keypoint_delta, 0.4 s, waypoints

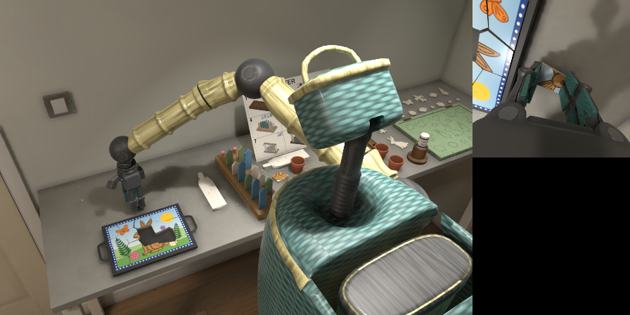R -369 1023 1020, 0 100 0, -55 0 84, 45. Base. Camera 1057, 0 63 78, 100 1 0

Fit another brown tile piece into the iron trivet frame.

R523469448516500533485500468 B500500500
